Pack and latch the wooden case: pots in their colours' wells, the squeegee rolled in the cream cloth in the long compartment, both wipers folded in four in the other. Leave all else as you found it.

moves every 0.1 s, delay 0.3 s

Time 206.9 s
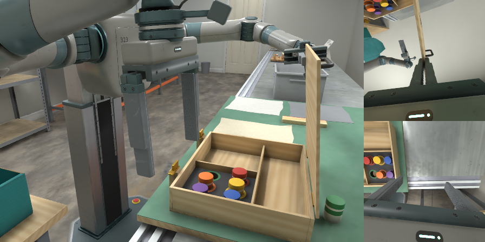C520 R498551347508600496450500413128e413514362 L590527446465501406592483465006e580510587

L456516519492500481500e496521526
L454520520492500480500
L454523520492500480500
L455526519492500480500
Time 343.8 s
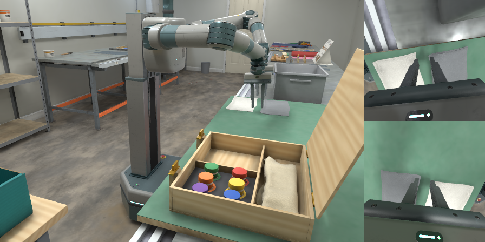C520 R600604585507600497406508534034e539513527 L622604645507600497594492466034e611497723

R523464492502500504500 L522464492502500505500
R527467490501500504504 L527467490501500504504
R530473489501500503500 L529473489501500503500
R529479490 L528480489
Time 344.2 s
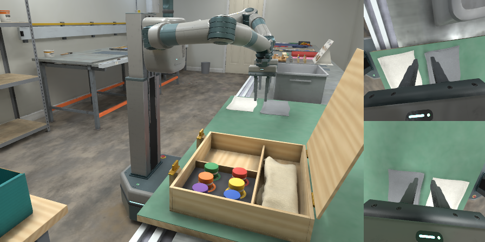C520 R604593584503600499406503534038e540507529 L626593644503600499594497466038e610494722

R521487492 L520487492
hold
hold
R500498500
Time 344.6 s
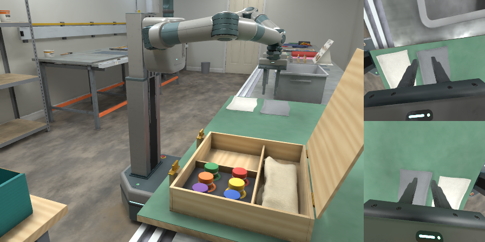C520 R613586580500600500406500534042e543505533 L635586640500600500594500466042e610493718

hold
hold
R501499503500497500500 L498499502500503500500
R502498506500493500500 L496499504500506500500e500499500
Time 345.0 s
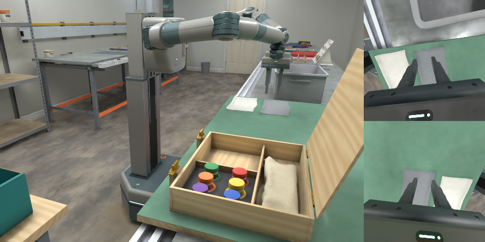C520 R614586580500600500406500534042e544505533 L636585640500600500594500466042e610493718

R504498510500488500500 L494498506500510500500
R506498513500484500500 L492497508500513500500
R508499515500481500500 L489497510500516500500
R509499517500479500500 L488497511500518500500
R509500518500477500500 L487497511500519500500
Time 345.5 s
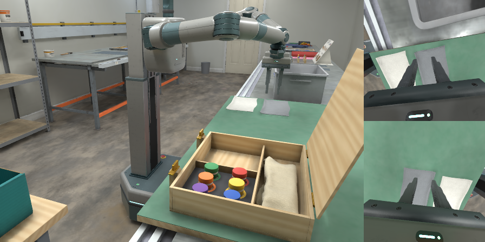C520 R615585582500600500404500527042e545505535 L635585641500600500592500460042e610492719

R509501518500477500500 L486497511500520500500
R509503518500476500500 L485497511500520500500
R510503518500477499500 L486497511500520500500
R510504518500477499500 L486498510500520500500
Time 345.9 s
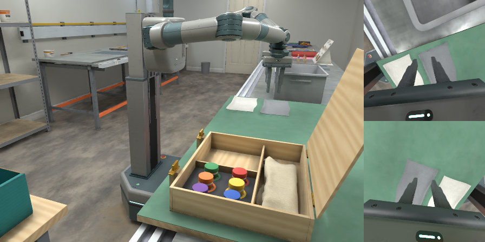C520 R618585587500600500400500505042e549506539 L632585644500600500583500444042e609492723

R510504518500477499500 L485498510500520500500
R509506517500476500500 L485498510500520500500
R509507516500476500500 L485498510500520500500e499500509
R508509516500477500500 L484498509500521500500e499500508
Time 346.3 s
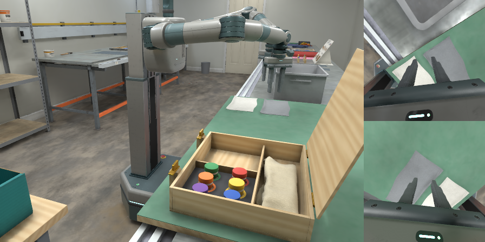C520 R622587592500600500402500480042e553508544 L628584647501600500568499427042e609492728

R508509515500477500500 L484498509500521500500e499500508
R508510515500477499500 L484498509500520501500
R508511514500476499500 L484498508500520501500
R508513514500477499500 L484499508500520500500
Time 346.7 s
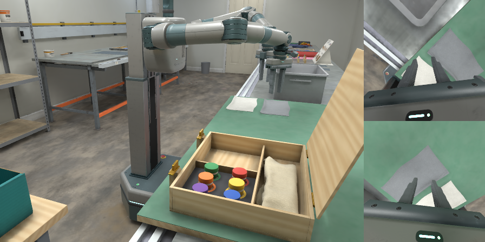C520 R625589597500600500410500456042e556511548 L623584650501600500551499414042e609492731

R507513513500477500500 L483499507501520500500
R507514512500477500500 L483499507501520500500
R506515511500477500500 L483499506500521500500
R505516510500476500500 L483500506500521500500
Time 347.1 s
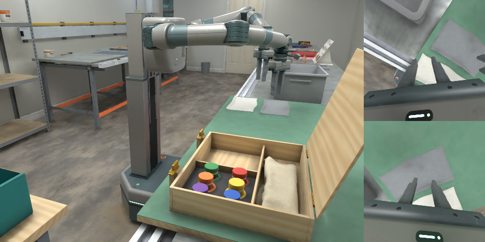C520 R627593602500600500424500435042e559514553 L619584653500600499531499405042e608492734

R504517509500476499500 L482500506500520500500
R504517508500476499500 L482500506500520500500e499500503
R503518507500478499500 L483500505500520500500
R502519505500481500500 L483500504500520500500
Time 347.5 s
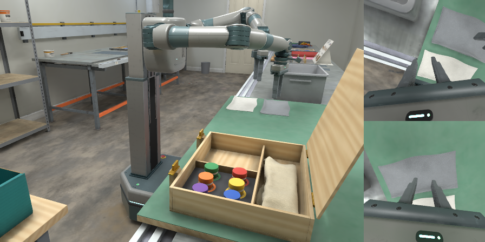C520 R630598605499600500443500418042e561518556 L614584655500600500509500400042e608493737

R502519504500486500500 L483501504500519500500
R501518503e504510509 L484501503500518500500
R500516502500496500500 L486501502500516500500
R499512501 L488500501500513500500
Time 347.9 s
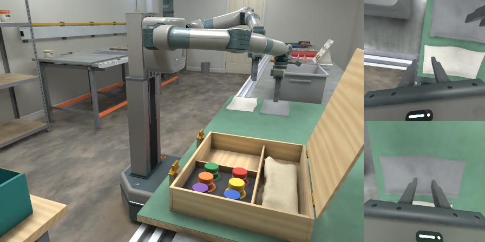C520 R631604607500600500463500407042e562522559 L609584656500600499488499401042e608492738

R499510501 L490500501501510500500
R499508500
R499508500
R499507500 L498499500500501500500
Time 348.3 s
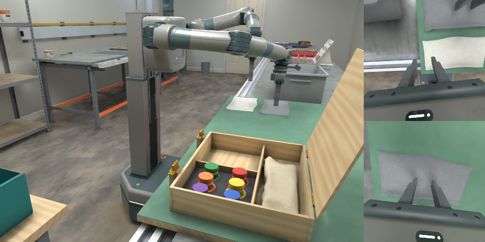C520 R631609608499600500468500405042e563524560 L605585657500600499472499404042e608492738

R499506500
hold
hold
hold
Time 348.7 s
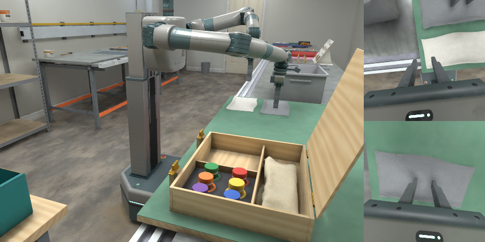C520 R631612608499600500468500405042e563525561 L604585657500600500468500405042e608492738

hold
hold
hold
R499502499500500500494
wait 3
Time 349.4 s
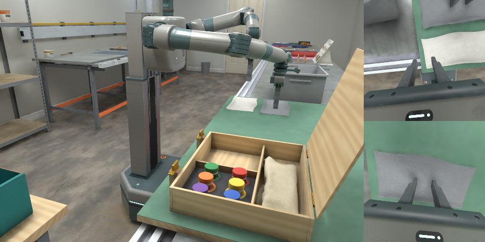C520 R631612608500600500468500405042e563525561 L604585657500600500468500405042e608492738

R499502500500500500496
hold
R498502500500500500494
hold
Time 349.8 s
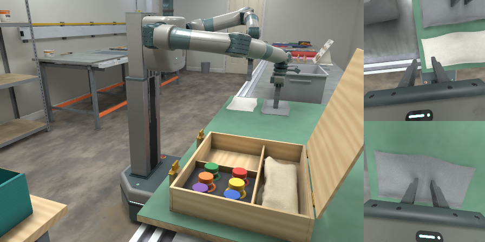C520 R631612608500600500468500405033e563525561 L604585657500600500468500405042e608492738

R498502499500500500495
hold
R498502499500500500495
hold
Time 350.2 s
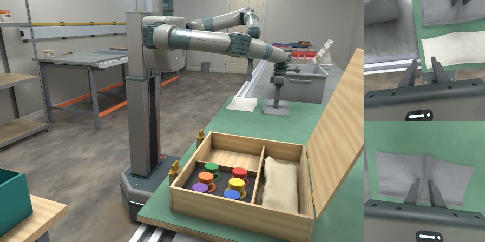C520 R631612608500600500468500405024e563525561 L604585657500600500468500405042e608492738

R498502499500500500495
hold
R498502499500500500496
hold
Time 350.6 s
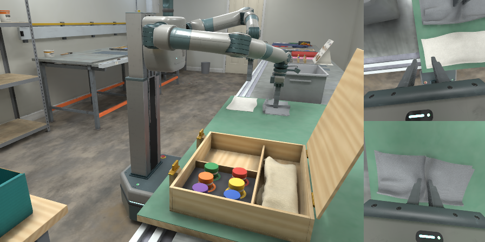C520 R631612608500600500469500405015e563525561 L604585657500600500468500405042e608492738

R498502499500500500495
hold
R499502500500500500497
hold
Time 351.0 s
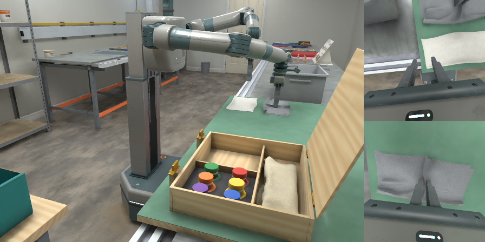C520 R631612608500600500469500405004e563525561 L604585657500600500468500405042e608492738

hold
hold
hold
hold
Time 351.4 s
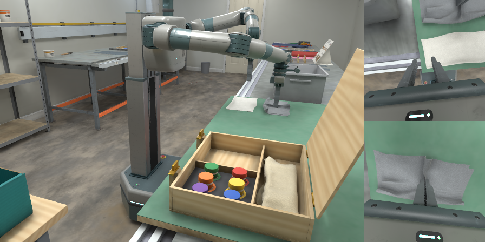C520 R631612608500600500469500405002e563525561 L604585657500600500468500405042e608492738

R499502500500501500511
hold
R498502500
hold
R498502500500500500506
hold
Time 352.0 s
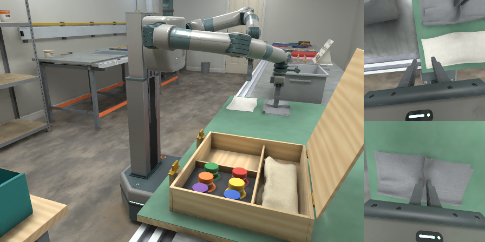C520 R631612608500600500468500405013e563525561 L604585657500600500468500405042e608492738

hold
hold
R498502500500500500507
hold
hold
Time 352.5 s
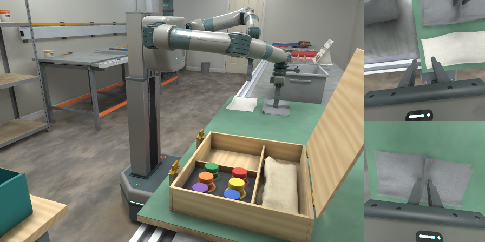C520 R631612608500600500468500405018e563525561 L604585657500600500468500405042e608492738

hold
R498502499500500500506
hold
hold
hold
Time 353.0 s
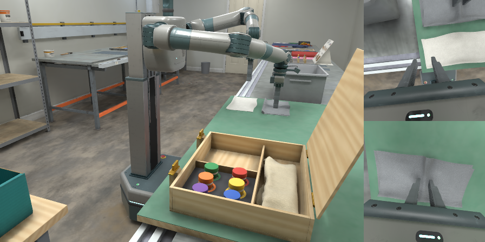C520 R631612608500600500468500405030e563525561 L604585657500600500468500405042e608492738

R498502500500500500507
hold
hold
hold
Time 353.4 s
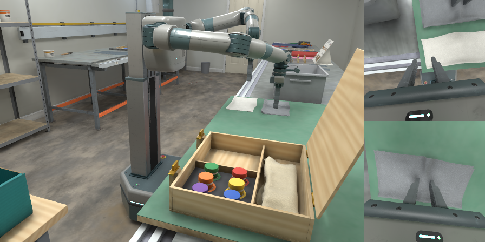C520 R631612608500600500468500405037e563525561 L604585657500600500468500405042e608492738

R498502500500500501505
hold
R498502500500500500505
hold
hold
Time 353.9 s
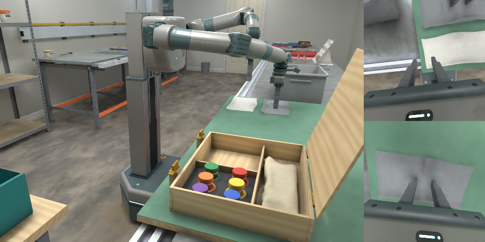C520 R631612608500600500468500405041e563525561 L604585657500600500468500405042e608492738

hold
R498498500501500501500 L494500495
R498493500 L489501489499500499500
R496488500501500502500 L481502480499500498500
R495482500501500502500 L475503474499500496500
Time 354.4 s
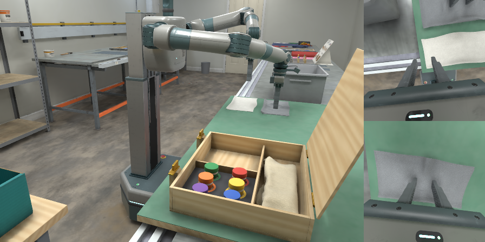C520 R631612608501600500468500405045e563525560 L604585657500600500468500405042e608492738

R494478502501500502500 L469505469499500496500
R492476503501500502500 L466508466498500495500e504500456
R488477505501500503500 L464512465498500495500e503501451
R483477506501500503500 L464515466498500495500e502503450
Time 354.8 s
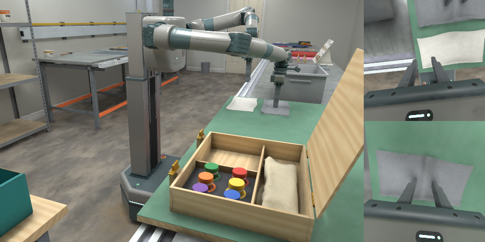C520 R631609608499600501468500405046e563523560 L599585651503600499468500405042e609492730

R479480508501500503500 L465520467498500495500e501508448
R476483510501500504500 L467524469498500495500e500513449
R474487511501500504500 L470530472498500496500e500519452
R473491512501500504500 L473535475498501496500
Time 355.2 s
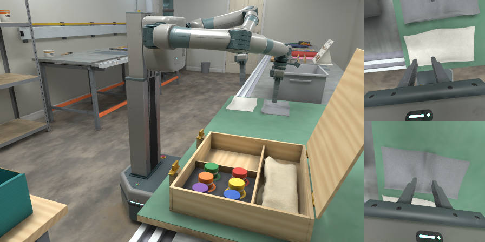C520 R627602610496600502468500405046e562519558 L589589641508600497468500405042e610492715

R474496512501500503500 L479537481498501496500
R475500511501500503503 L485537487
R478502510 L491531493
R481503508501500502500 L495525496
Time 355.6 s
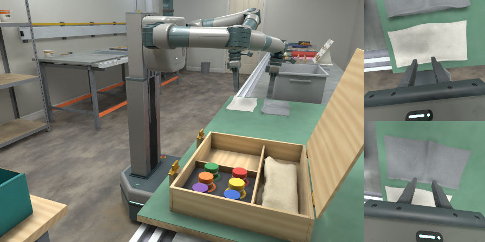C520 R620598613492600503468500405046e561517556 L580599632513599496468500405042e610498700

R485503507501500502500 L497518499
R488503506 L498513500
R491502504 L499509500
L499508500
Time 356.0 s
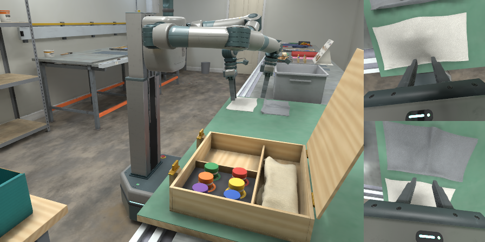C520 R613599616490599504468500405049e560518554 L577609629515599495468500405042e610505695

hold
hold
R499499501
L500501501
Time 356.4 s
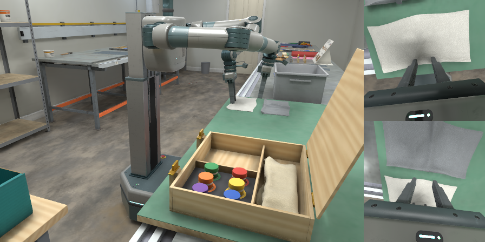C520 R611600617489599504468500405049e560518554 L577612629514599495468500405042e610507694

hold
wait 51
L499501501500500500492
hold
L499501500
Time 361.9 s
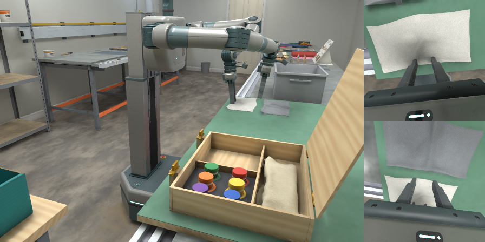C520 R611600617489599504468500405049e560518554 L577612629514599495468500405042e610507695

L499501500500500500503
L499501500500500500497
hold
hold
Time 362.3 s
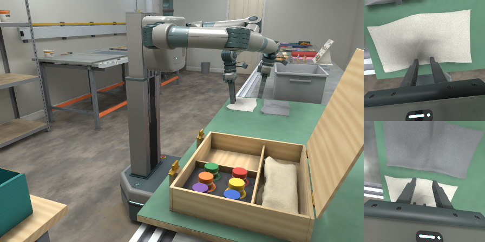C520 R611600617489599504468500405049e560518554 L577612629515599495468500405035e610507695

hold
L499501500499500500494
hold
L499501500500500500495
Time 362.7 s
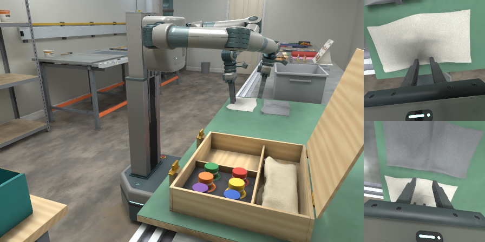C520 R611600617489599504468500405049e560518554 L577612629515599495468500405027e610507694

hold
L499501500500500500495
hold
L500501500499500500495
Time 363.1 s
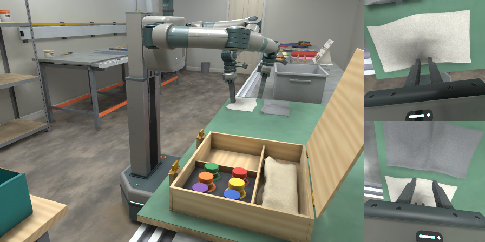C520 R611600617489599504468500405049e560518554 L577612629515599495468500405018e610507694

hold
L500501500500500500495
hold
L499501500500500500497
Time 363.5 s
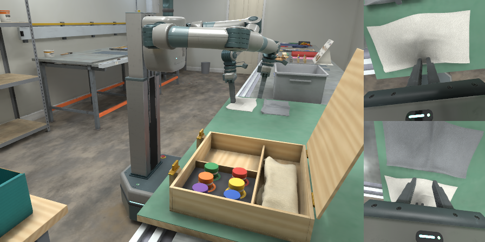C520 R611600617489599504468500405049e560518554 L577612629514599495468500405014e610508695

hold
L499501500
hold
hold
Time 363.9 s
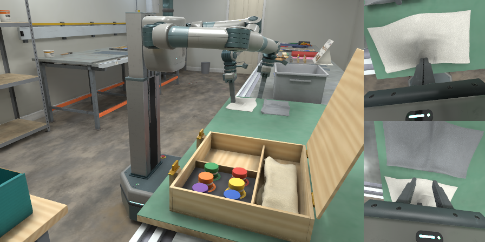C520 R611600617489599504468500405049e560518554 L577612629514599495468500405001e610507695

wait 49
R500499500501500502500 L499495500500500501500
R500499500501500504500 L499489500501500503521
R500499500502500506500 L500485500502500506500
R500499500502500506500 L501484499503500508524
R501499499502500506500 L501488499503500508500e501494508
R501499499502500506500 L501494498502500508516e501499506
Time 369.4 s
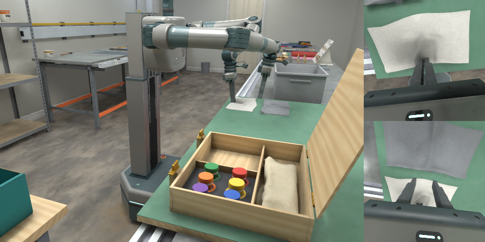C520 R611600617486599505468500405049e560519555 L577610629513599496468500405022e610506696

L500500499502500507500
L500504499502500506500
L499508500
L500510500
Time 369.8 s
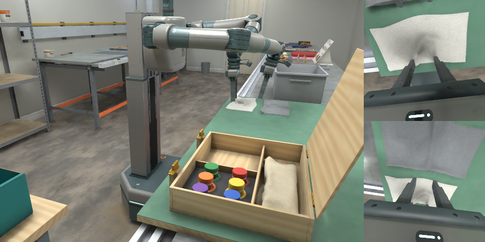C520 R612600617480598507468500405049e561520557 L577607629504600498468500405060e611505698

L499510501
L499509500
L499508500
L499507500
